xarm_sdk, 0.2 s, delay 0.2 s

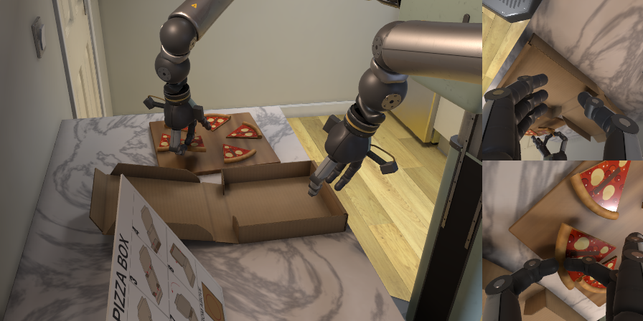R 589 -285 65, -13 -16 -98, -61 -77 20, 5, tips 0 -14 129, 23 88 140, 0 9 130, -23 90 139. L 401 71 144, 20 -30 -93, 86 51 3, 40, tips 0 30 145, 23 -28 147, 0 -28 146, -23 -28 147. Base. Camera 821 768 667, -29 -81 -51, -94 33 1
right.set_servo_cartesian([588.5, -285.2, 64.7, 168.4, 0.1, -38.7])
right.set_gripper_position(33)
right.move_thumb(0.0, -13.8, 128.9)
right.move_index(23.0, 88.3, 140.4)
right.move_middle(0.0, 8.8, 129.9)
right.move_ring(-23.0, 90.5, 138.9)
left.set_servo_cartesian([400.6, 70.6, 144.3, 178.3, 21.0, 119.9])
left.set_gripper_position(269)
left.move_thumb(0.0, 30.0, 145.4)
left.move_index(23.0, -28.3, 146.9)
left.move_middle(0.0, -27.6, 146.5)
left.move_ring(-23.0, -27.8, 146.7)
base.move(0.0, 0.0, 0.0)

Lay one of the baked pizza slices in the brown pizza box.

right.set_servo_cartesian([588.5, -284.6, 72.2, 168.3, 0.2, -38.7])
right.set_gripper_position(0)
right.move_thumb(0.0, -9.5, 126.8)
right.move_index(23.0, 89.2, 140.1)
right.move_middle(0.0, 1.6, 125.9)
right.move_ring(-23.0, 85.1, 141.7)
left.set_servo_cartesian([401.1, 70.5, 144.0, 178.3, 20.9, 119.9])
left.set_gripper_position(271)
left.move_thumb(0.0, 29.5, 145.3)
left.move_index(23.0, -28.0, 146.9)
left.move_middle(0.0, -28.2, 146.6)
left.move_ring(-23.0, -28.1, 147.0)
base.move(-0.1, 0.1, 0.0)
